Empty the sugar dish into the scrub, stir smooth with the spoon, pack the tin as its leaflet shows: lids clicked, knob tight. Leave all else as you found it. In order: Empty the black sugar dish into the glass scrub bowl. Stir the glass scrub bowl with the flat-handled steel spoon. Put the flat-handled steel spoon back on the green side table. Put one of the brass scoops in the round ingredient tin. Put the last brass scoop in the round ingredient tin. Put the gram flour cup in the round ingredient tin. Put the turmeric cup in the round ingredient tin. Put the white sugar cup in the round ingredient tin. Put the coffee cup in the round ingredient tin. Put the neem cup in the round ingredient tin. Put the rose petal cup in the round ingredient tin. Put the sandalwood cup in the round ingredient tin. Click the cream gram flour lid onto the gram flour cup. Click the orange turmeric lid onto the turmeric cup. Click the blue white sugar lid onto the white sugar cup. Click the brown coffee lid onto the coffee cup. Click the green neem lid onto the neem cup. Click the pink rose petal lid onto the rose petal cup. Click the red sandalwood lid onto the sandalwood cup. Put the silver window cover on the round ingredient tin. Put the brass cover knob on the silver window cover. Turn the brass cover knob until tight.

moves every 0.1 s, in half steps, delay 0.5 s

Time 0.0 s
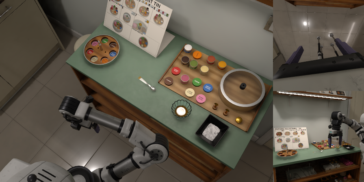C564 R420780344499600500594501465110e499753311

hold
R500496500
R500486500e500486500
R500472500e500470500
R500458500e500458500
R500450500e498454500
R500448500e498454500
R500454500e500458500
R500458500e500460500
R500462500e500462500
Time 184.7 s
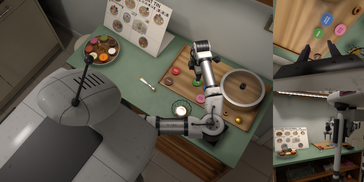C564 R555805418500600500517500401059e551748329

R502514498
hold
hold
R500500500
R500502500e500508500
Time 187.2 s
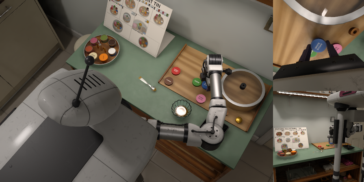C564 R567818411500600500518500402049e551756322

R400488547500488500500
R400492547500488500500
R400492547502490500500
R400494547502490502500
R400496547500488502500
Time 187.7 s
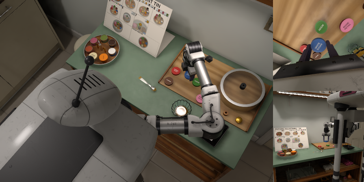C564 R543809423500600500527500404049e552750332

R400498547500488500500
R400500547500488500500
R400500545500488500500
R400500547500488500500
R402500548502488500500
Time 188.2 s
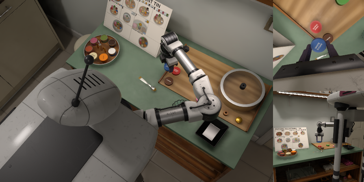C564 R516807435500600500537500407049e551749350

R402502548502488500500
R400502547502490500500
R400500547500490500500
R400500547500488500500
R400502547500488502500
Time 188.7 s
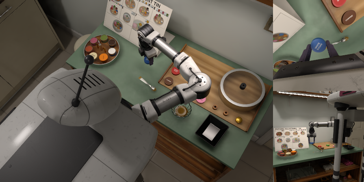C564 R490807448500600499547499412049e544748374

R400504547502488502500
R402504548502488500500e423510569
R406506546502488500500
R426514535500492500500
R452520523500496500500
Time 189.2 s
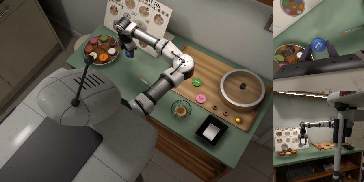C564 R463807461500600499556499417049e530748397

R476516511502498500500
hold
hold
hold
R500514500
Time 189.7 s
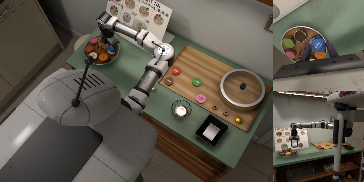C564 R440810472500600499563499422049e511750414

R500528500
R500534500
R500530500
R500526500
R500524498
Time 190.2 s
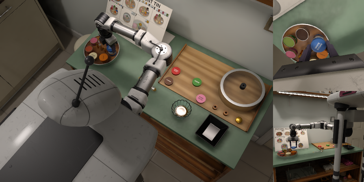C564 R439811473500600500563500423049e508751415

R500516498
R500516498
hold
hold
R500504498
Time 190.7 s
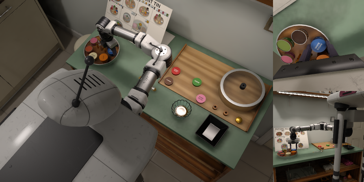C564 R439818473500600500563500423049e508754415

R500498500498500500510
R500496500498500500507
hold
hold
R502494498
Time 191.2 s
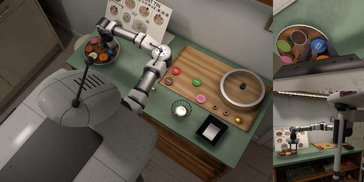C564 R439819473500600501563501423049e508755415

R511468494500504500500
R524440486500510500503
R551436469500522500500
R576450455500532500500
R589468447500538500500
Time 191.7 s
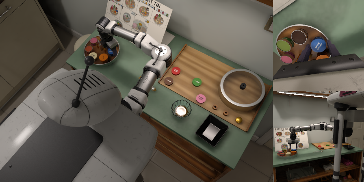C564 R439818473500600500563500423056e508754416

R592478443500540500500
R590486443498540500500e575494422
R592492443498540500500e569500420
R592496443500540500500
R592498443500540500500
